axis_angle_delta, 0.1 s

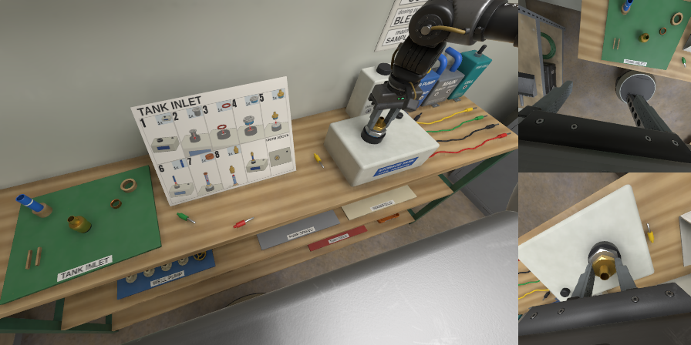R 502 -512 167, 0 0 -100, 19 98 0, 36. L 355 535 381, 0 0 -100, 0 -100 0, 110. Base. Camera 119 -21 643, 55 -17 -82, -30 -95 0

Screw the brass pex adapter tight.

right position: 0.0 0.0 0.0; rotation: 0.01 0.02 -1.00 28.5; gripper: 2.8
left position: 0.0 0.0 0.0
base: 0.0 0.0 0.0
